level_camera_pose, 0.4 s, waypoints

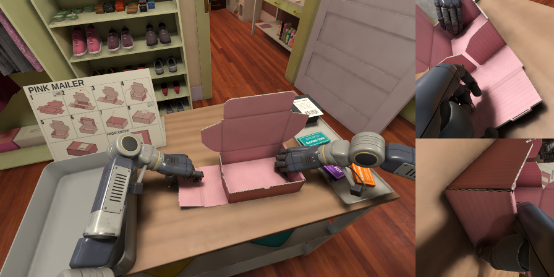R 256 562 392, -3 79 61, -98 11 -18, 5, tips 17 49 123, 21 69 124, 4 68 124, -13 67 121, -28 69 109. L -97 557 317, 11 99 1, -99 11 -13, 30, tips 17 -15 107, 16 -77 107, 6 -43 74, -10 -40 66, -22 -39 59. Base. Camera 584, -4 73 68, 100 5 0
R564641348497579561402511482005t500500500i500500500m500500500r500500500l500500500 L476639329511599501401511487030t500500500i500500500m500500500r500500500l500500500 B500500500

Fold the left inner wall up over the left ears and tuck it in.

R564643348497578563403512481000t500514494i500497499m500498500 L485627331513599501402514488026t498496497
